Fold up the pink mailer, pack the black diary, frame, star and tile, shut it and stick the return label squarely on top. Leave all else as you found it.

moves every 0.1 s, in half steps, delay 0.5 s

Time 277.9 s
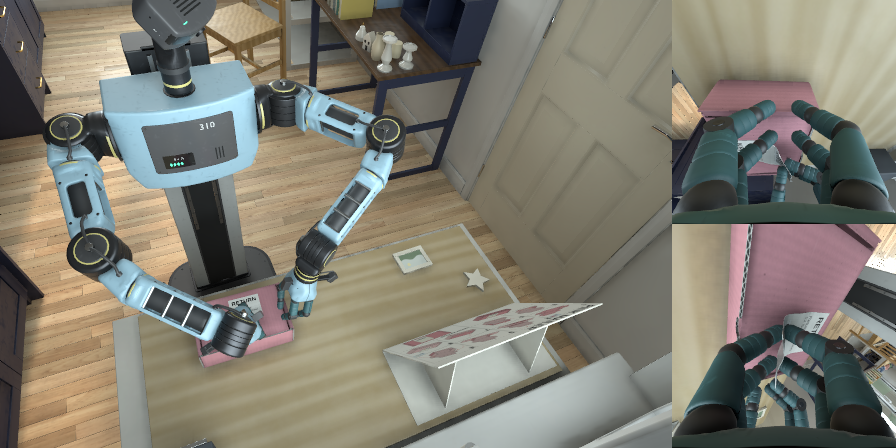C550 R465733363495584554442453567000t519495630i519506630m481500626r481485629e399675368 L489735376476596483539493408011t519513631i519486631m481486632r481514631e541655445

Rr500501500 L407508476m500499500
L428508477
R497498502m500498499 L454504484
L477502491
hold
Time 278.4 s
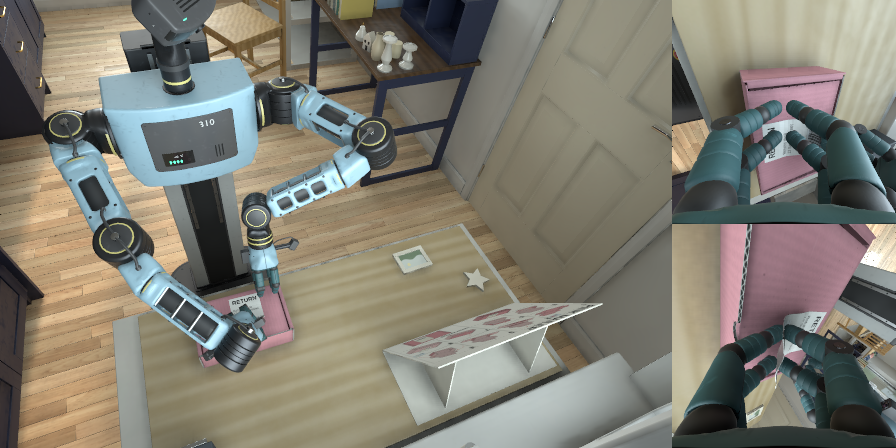C550 R465734363492579561444446563000t519495630i519506630m481500625r481485629e409674374 L475732386509593464532463413003t519510631i519490631m481491631r481510631e533649433

hold
hold
L499500503
hold
R496498505 L498500504
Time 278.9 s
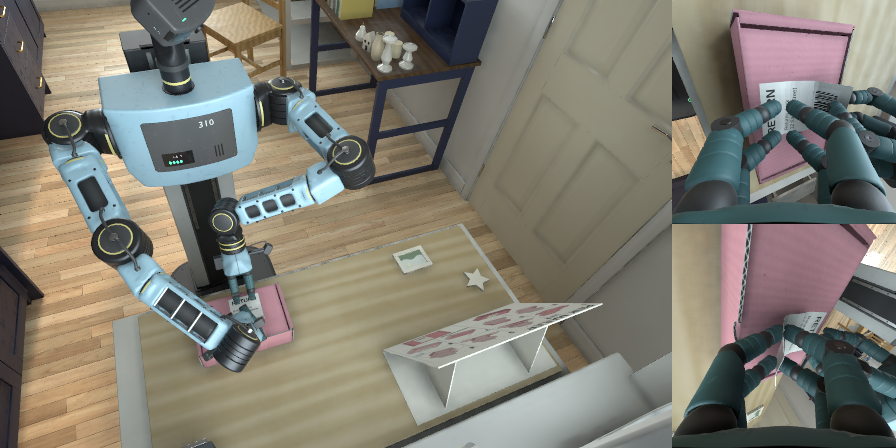C550 R465735363493579561444446563000t519495630i519506630m481500626r481485629e408674374 L461733381514591461531458415004t519510631i519490631m481490631r481510631e521653420

R494496506
L495500503
hold
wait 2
L505510492499502498500
L506520484
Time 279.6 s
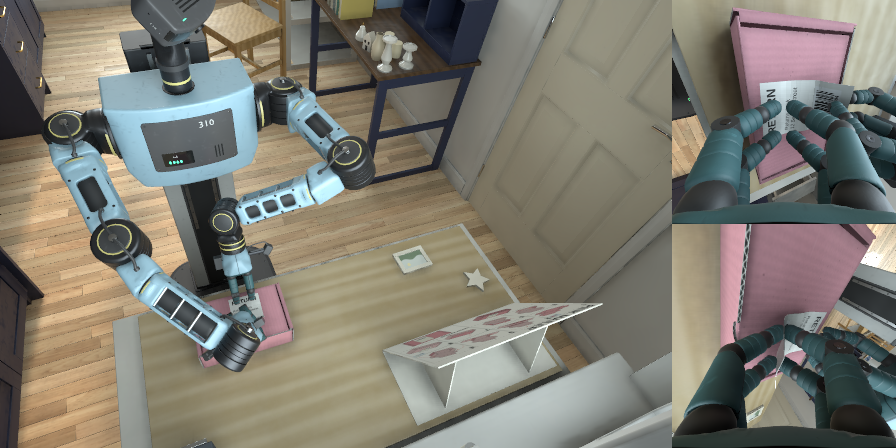C550 R465734363493579561444446563000t519495630i519506630m481500626r481485629e408674373 L460733381514591461531458415004t519510631i519490631m481490631r481510631e521653420

L505526485
L502522492
L500514500
hold
hold
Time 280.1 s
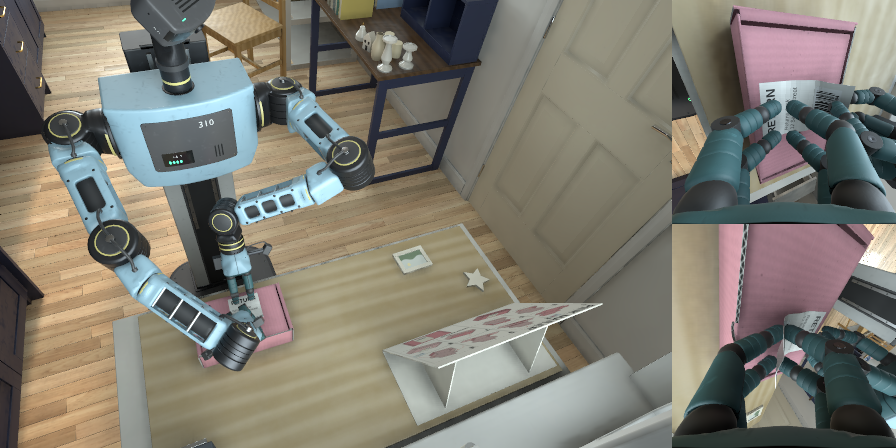C550 R464734363492579561444446563000t519495630i519506630m481500626r481485629e407674373 L460733381514591460531458415004t519510631i519490631m481490631r481510631e520653420

Li500497501
Lm500497502
Li500496502m500496502
Li500495502
Lm500495502
